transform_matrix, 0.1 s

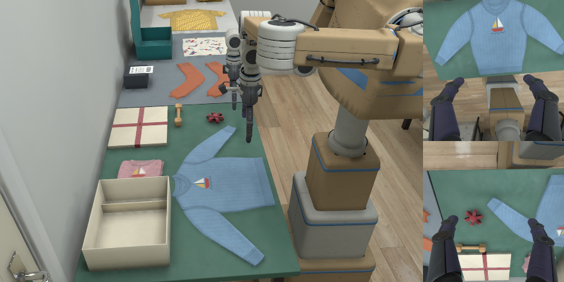R 366 -290 962, 0 0 -100, 0 100 0, 126, tips 0 -74 146, 0 74 147. L 350 56 1063, 2 0 -100, 0 -100 0, 112, tips 0 64 146, 0 -64 147. Base. Camera 465 966 1694, -1 -80 -60, -100 2 -1
right matrix: -1.000 0.000 -0.003 0.366 0.000 1.000 0.003 -0.290 0.003 0.003 -1.000 0.962; gripper: 0.126; thumb: 0.000 -0.074 0.146; index: 0.000 0.074 0.147
left matrix: 1.000 0.000 0.018 0.350 0.000 -1.000 0.000 0.056 0.018 0.000 -1.000 1.063; gripper: 0.112; thumb: 0.000 0.064 0.146; index: 0.000 -0.064 0.147
base: 0.000 0.000 0.000

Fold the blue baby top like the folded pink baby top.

right matrix: -1.000 0.000 -0.001 0.366 0.000 1.000 0.001 -0.289 0.001 0.001 -1.000 0.962
left matrix: 0.998 0.000 0.061 0.361 0.000 -1.000 -0.002 0.093 0.061 0.002 -0.998 1.075; gripper: 0.096; thumb: 0.000 0.057 0.146; index: 0.000 -0.053 0.147
